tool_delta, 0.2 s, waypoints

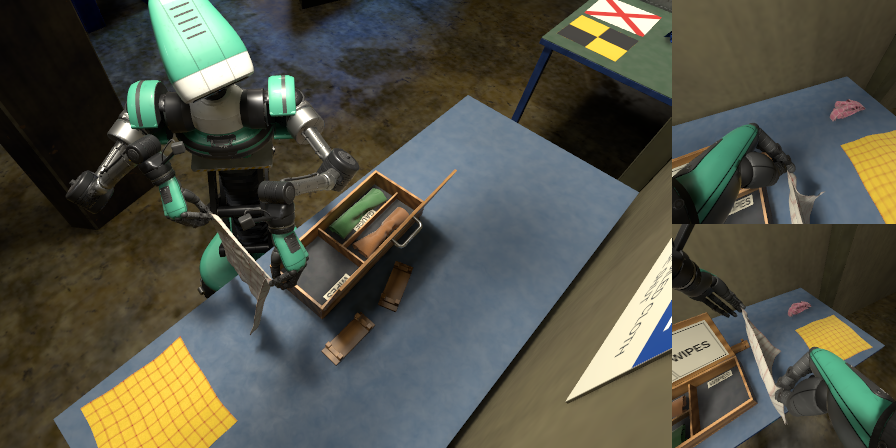R -314 917 655, 59 79 17, -1 21 -98, 0, tips 15 44 124, 22 51 126, 7 51 125, -12 47 121, -28 49 110. L -125 920 467, -40 89 -21, -73 -17 66, 0, tips 12 -53 121, 21 -44 123, 7 -56 127, -13 -47 122, -27 -49 110. Base. Camera 2069, 2 82 57, 100 -2 0

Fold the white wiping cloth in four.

R491499522500500500500t505537477i496476488m497487493r500500500l500500500 L483496517502500501500t508470481i496518490m498516492r500500500l500499500 B500500500
